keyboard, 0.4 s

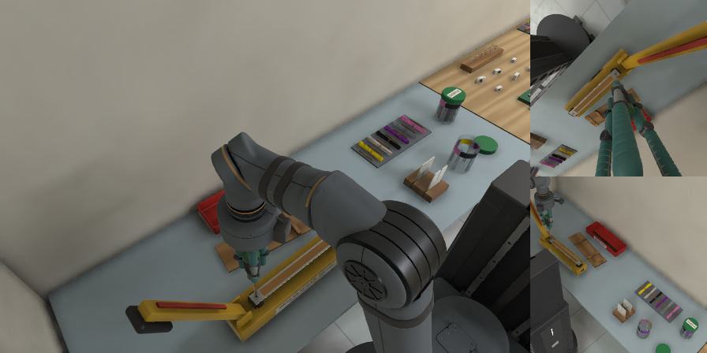R -49 697 377, -1 100 0, -78 -1 -62, 31. Base. Camera 924, -3 75 66, 100 4 0

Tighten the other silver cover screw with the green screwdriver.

> d1 r5 w1 q36 x11
